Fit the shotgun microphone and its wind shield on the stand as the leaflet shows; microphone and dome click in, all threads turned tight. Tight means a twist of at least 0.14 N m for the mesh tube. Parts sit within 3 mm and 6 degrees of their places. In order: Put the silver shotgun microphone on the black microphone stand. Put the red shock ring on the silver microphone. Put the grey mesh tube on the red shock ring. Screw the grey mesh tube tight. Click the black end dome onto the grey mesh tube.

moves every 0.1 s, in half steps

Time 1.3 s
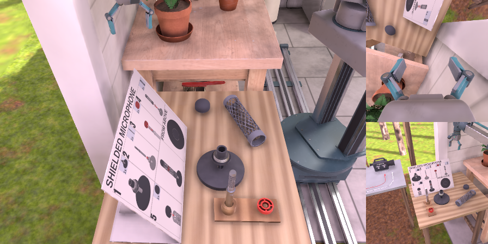C546 R459611451496599489408492462096e484561465

hold
R507504492498502499500
R515510481496504500500
R533520459491510500500
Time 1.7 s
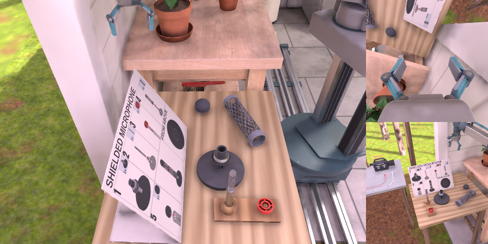C546 R460612449496599487407491463096e485562464

R550532436485516498500
R564542417480520498500
R571546407478522499500
R574546406478524499500
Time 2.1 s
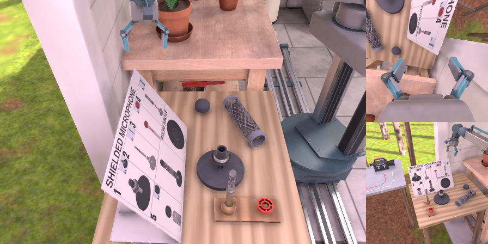C546 R471619435494597477404489476096e495569458

R575546405478524499500
R574548406478524499500
R575548405478524499500
R575546405476524498500
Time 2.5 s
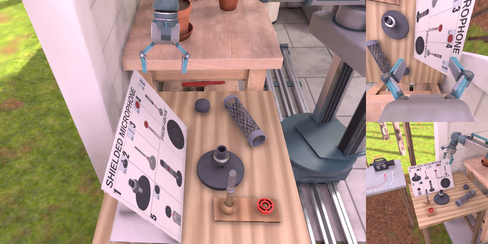C546 R483627420491594467401487490096e510579449

R574546406476524498500
R574546406476522498500
R574546406478522499500
R575548405478524499500
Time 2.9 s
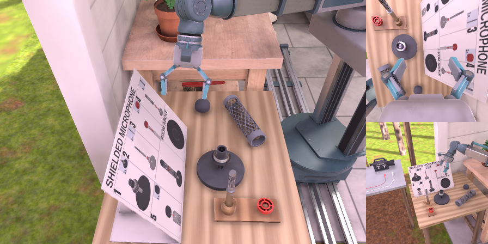C546 R497635403487588455401488506096e525589441

R574548406478524499500
R574548406478524499500
R574546406478522499500
R575546405476522498500
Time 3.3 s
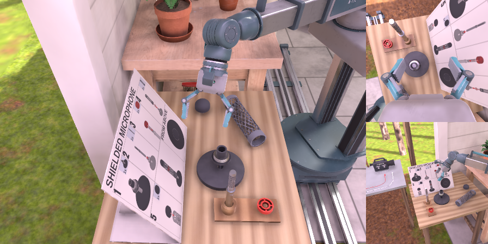C546 R511645384479581445403492524096e541600432

R574546406476524498500
R573546408479524497500
R570544409479522497500
R561538422482518499500
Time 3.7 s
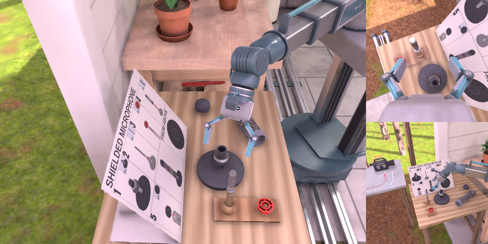C546 R524653368472574438408498539096e556610422

R547528442485514498500
R529516466491510500500
R513508485
hold
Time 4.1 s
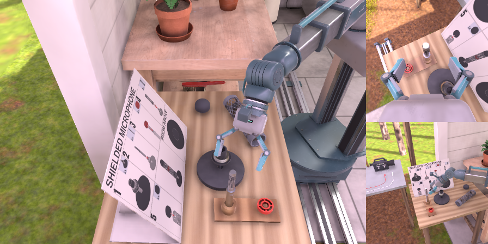C546 R529656362469571436410500544096e564615416

hold
hold
R494510490500498500484
R490522478500498500460
R483538465500500500460
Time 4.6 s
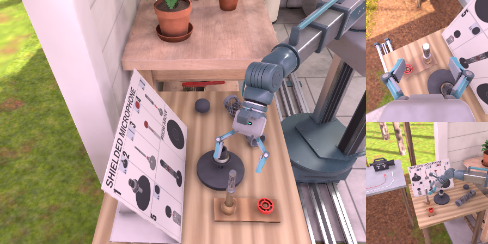C546 R528657360469571436410500543096e563617415

R481548457500500500460
R481546457500500500460
R483538465500500500460
R489522480500500500472
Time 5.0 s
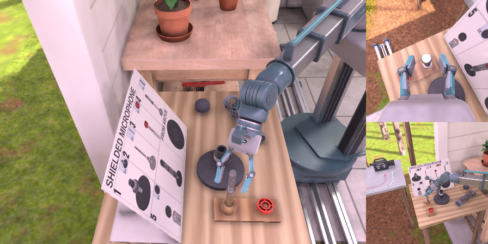C546 R526664354469571436410500543057e559624408

R495510493
hold
R500500500500500500464
R500500500
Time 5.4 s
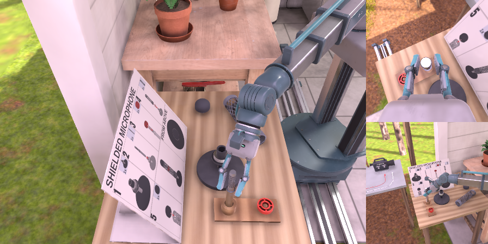C546 R525666352469571436410500543035e559625407

hold
hold
hold
hold
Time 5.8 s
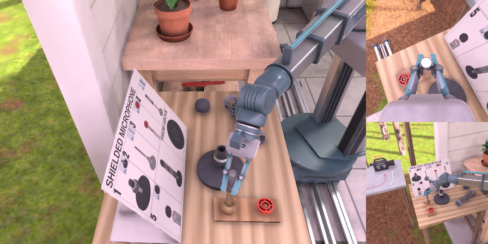C546 R525666352469571436410500543015e559625407

hold
hold
R500486500
R500468500
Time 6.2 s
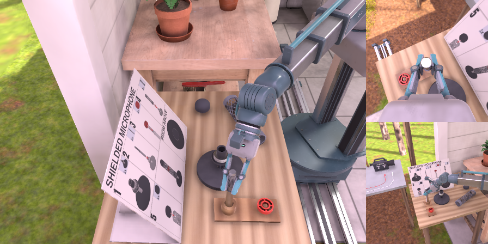C546 R525665352469571436410500543015e559624407

R501438503
R500414509
R498402529499504502500
R495404553500506500500
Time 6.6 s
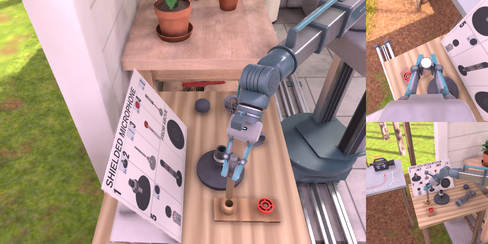C546 R524651355468571437410500544015e559613408

R495418578500508500500
R493432593500510500500
R492442603500510500500
R491448605500512500500
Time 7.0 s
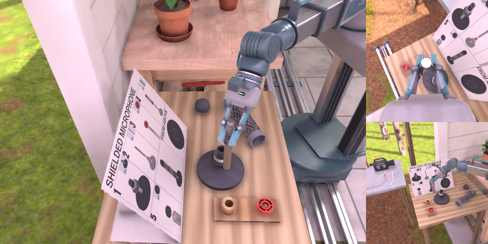C546 R523638371465571438413500549015e560602422

R492462603500510500500
R493480593500510500500
R493504565
R497520533
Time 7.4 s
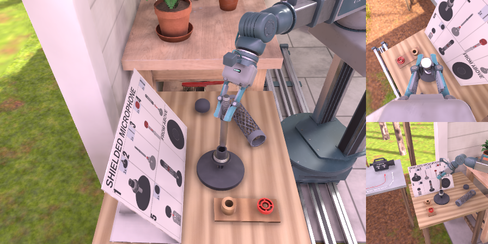C546 R522635385462571440416500554015e562598436

R499522511
hold
hold
hold
R500508500
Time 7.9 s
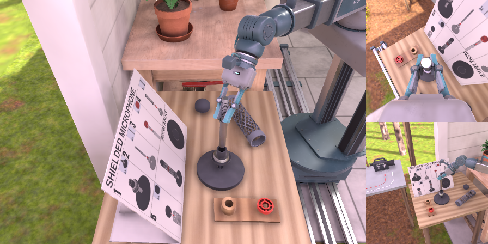C546 R522638387462571440416500554015e562601437

R500516500
R500524500
R500526500
R500532500
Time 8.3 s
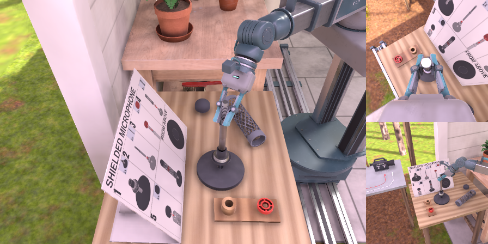C546 R522642387462571440416500554015e562604437

R500536500
R500538500
R500534500
R500530500
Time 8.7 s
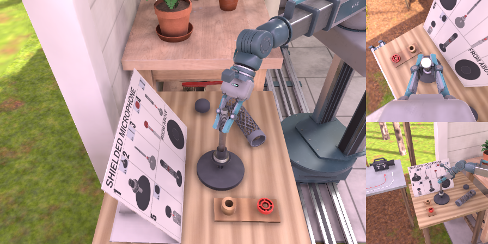C546 R521648387462570440416500554015e562609437

R499530502
hold
R498530499503500499500
hold
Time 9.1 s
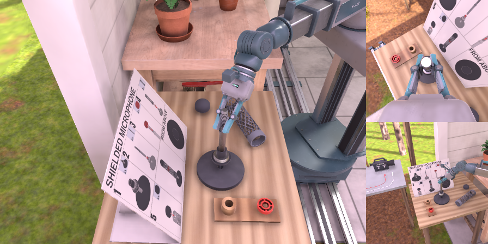C546 R522648387461569439416500554015e562610437

hold
hold
R498520499
R498510499
R498500499
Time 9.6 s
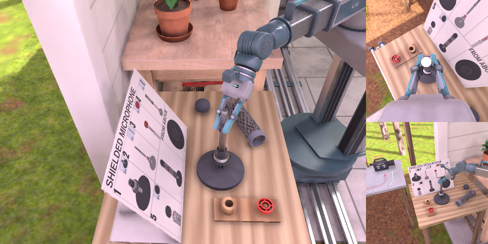C546 R522648387461569440416500554015e562610437

R500492500
hold
hold
hold
R499492502500500500525
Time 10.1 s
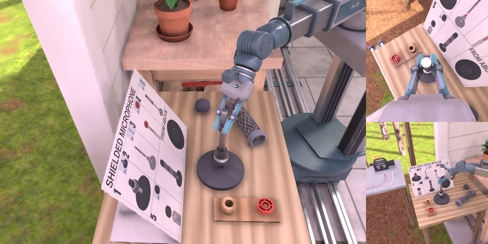C546 R522648387462570440416500554015e562609437

hold
hold
hold
R500500500
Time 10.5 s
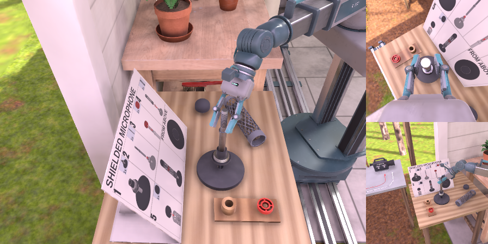C546 R521647387461570440416500554040e562608437

hold
hold
hold
R505502507
R515502522
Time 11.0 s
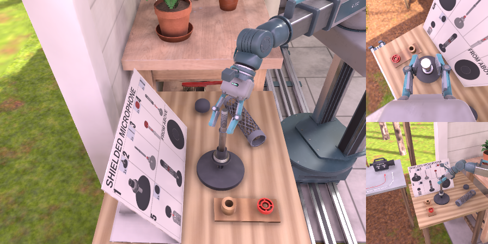C546 R522647387462570440416500554040e562608437

R534504542
R557508565
R581520560500496500505
R599538533500492500500
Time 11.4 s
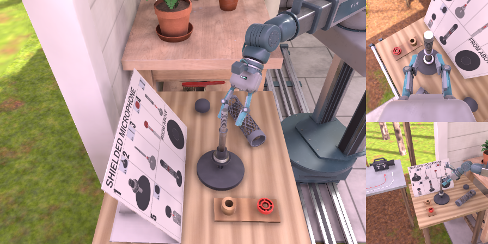C546 R530648396462570440416500554040e571610446

R605556498500490500511
R605568470500488500500
R592574451501488498508
R574578431501486498500
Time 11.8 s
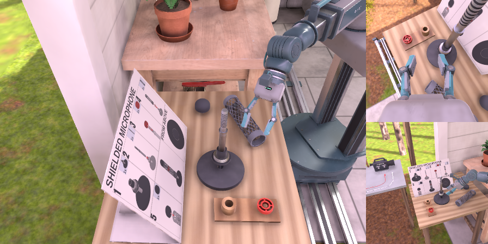C546 R548659393466570438412500548056e585619446

R549580413501486498505
R529580401500484500500
R511576396500484500505
R499572396501486498500
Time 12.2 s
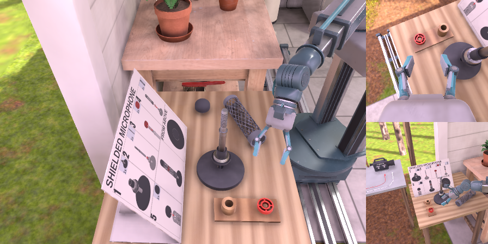C546 R555673377472570435408500540066e587630433

R492560408501488498500
R491544426
R493528455500494500500
hold
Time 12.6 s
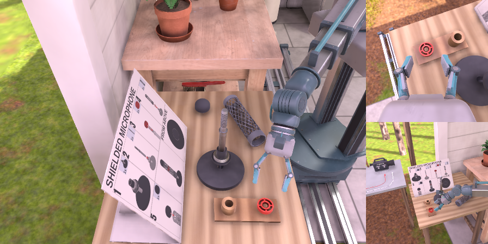C546 R554682363476571434406500535066e583638420

R499504493500498500503
R501500498500500500503
R500500500500500500503
R500500500500500500503
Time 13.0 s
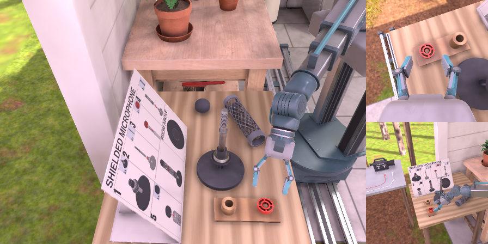C546 R554683362476571434406500534069e582638419

hold
hold
R496508491500500500497
R492520482
R487536467
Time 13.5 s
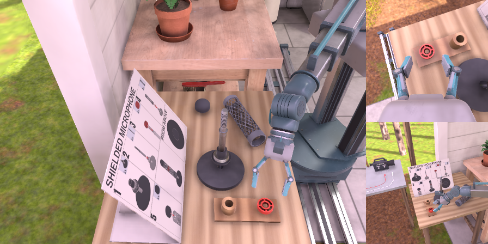C546 R553684361476571434406500534069e582639418

R484544459500500500491
R486542460
R488534468
R494520483
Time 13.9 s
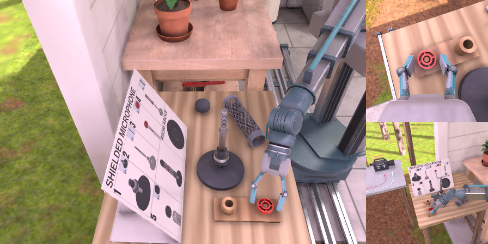C546 R551691354476571434406500534060e579646411

hold
hold
R500500500500500500460
R500500500500500500460
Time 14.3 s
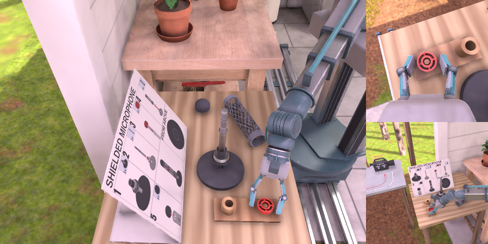C546 R551693353476571434406500534060e579647410

R500500500500500500460
R500500500500500500460
R500500500500500500460
R500500500500500500490
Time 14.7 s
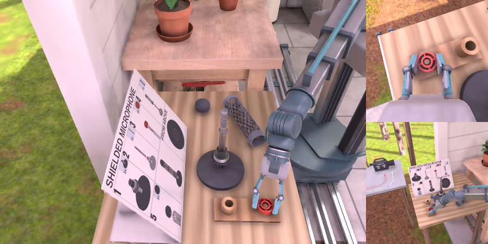C546 R551693353476571434406500534042e579647410

R500500500500500500490
R500500500500500500490
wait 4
R500482500
R499462502
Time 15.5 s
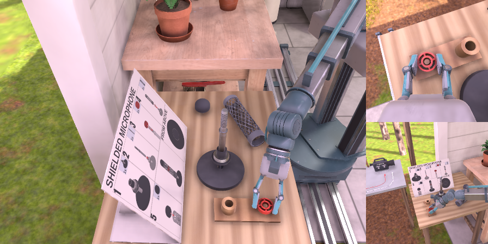C546 R550692353476571434406500534042e579646410

R494426506500502500500
R490398513500504500500
R482380524500506500500
R475376532500508500500
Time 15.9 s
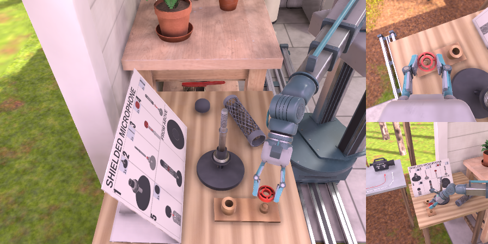C546 R549676355475571434407500536042e578632412

R469376538500510500500
R467378541498510499500
R466378543498510499500
R465378545500510500500
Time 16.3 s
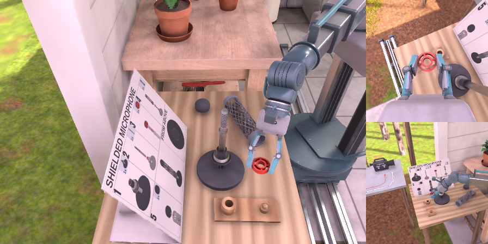C546 R543654362471571436409501541042e575614418

R465378545500510500500
R463380548499512502500
R459384552499512502500
R456392558500512500500
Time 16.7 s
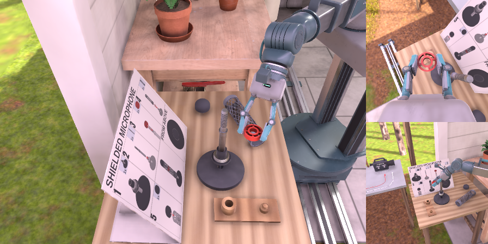C546 R537632371467571438412500547042e572596424

R444412570500510500500
R438440580500510500500
R440490577500510500500
R453532563
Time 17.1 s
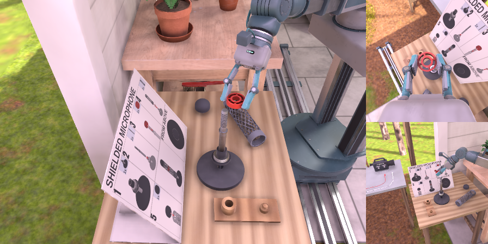C546 R528621382464571440415501552042e565586434

R469556538
R485554519499502502500
R496534507
R500516500
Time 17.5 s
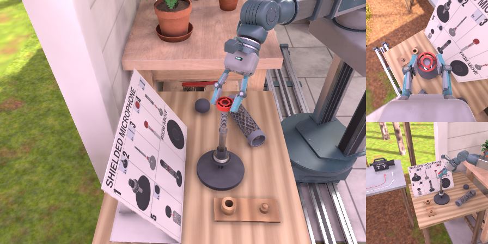C546 R523629389462571440416501554042e563594439

hold
hold
hold
R500508500501500498500
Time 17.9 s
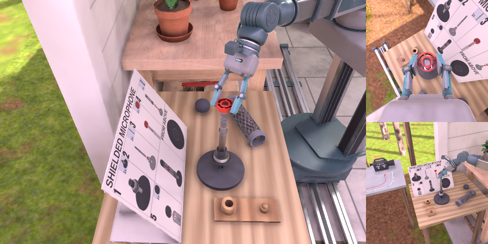C546 R523630389462570440416501554042e563594439

R500516500
R500526500
R500532500
R500548500
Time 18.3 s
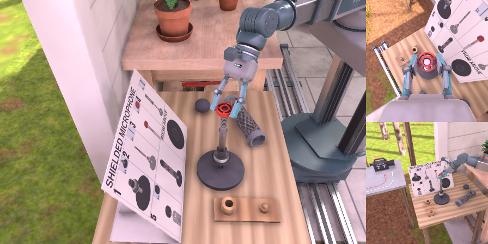C546 R523634389462571440416501554042e563597438

R500564500
R500574500
R500574500
R500560500
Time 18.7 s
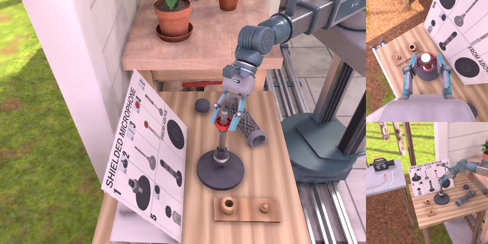C546 R523647388462571440416501554042e563607439

R500542500
R500522500
hold
hold
R500502500500500500522
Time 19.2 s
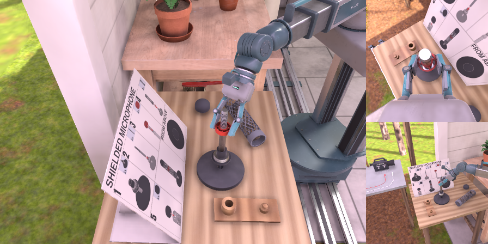C546 R523651388462571440416501554042e563612439

hold
hold
hold
hold
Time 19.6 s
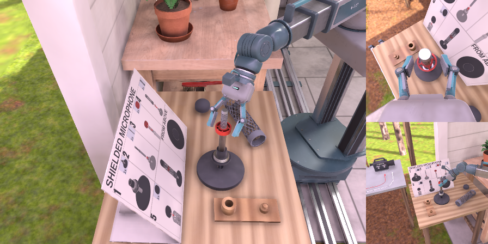C546 R523651389462571440416501554064e563612439

hold
R502500501
R509500512
R518502529
R533502555
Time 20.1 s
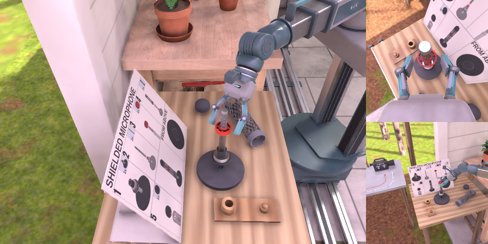C546 R525651391462571440416501554064e565612440

R545506579503496499503
R545514595505486498500
R537526601507474499506
R524536599510466499500
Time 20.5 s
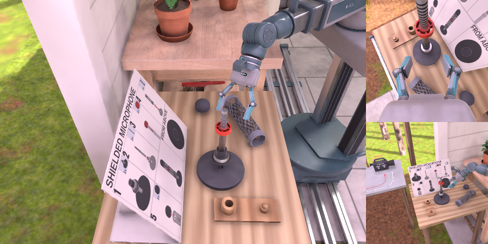C546 R532654408468573439411500546070e570613455

R517540595513462498500
R513540590514460499503
R511540589514460499506
R511542589514460499500
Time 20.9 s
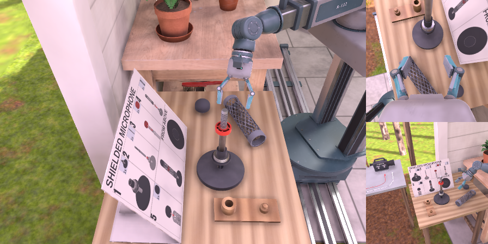C546 R534662424483578439403497523076e566617469

R510542591514460499500
R510542591514460499503
R510542591515460497506
R511542589515460497500
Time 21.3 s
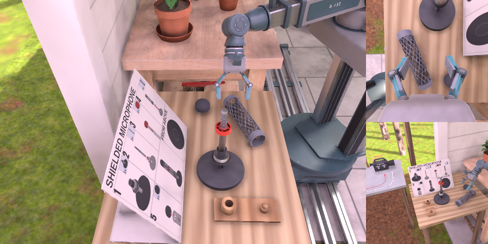C546 R536669441498583444400497498082e561620481

R510542588515460497500
R509542590514460499500
R510540588513462498504
R510534572512468500500
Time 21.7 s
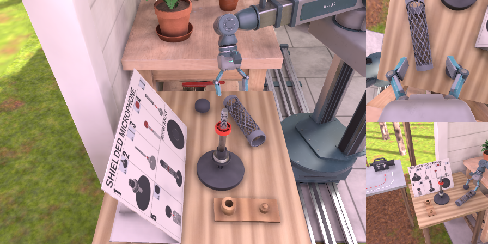C546 R538676456512587452403499474086e555624490

R507524552510476499500
R502514529
hold
hold
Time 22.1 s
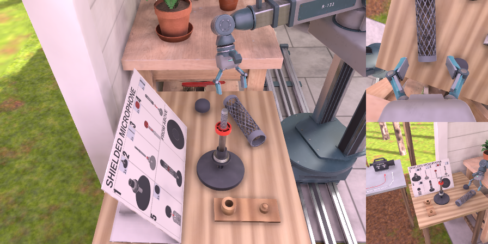C546 R538679461516588456406500467086e553626493

hold
R503510495500500500497
R504524489500500500494
R507540479
R509552473500500500494
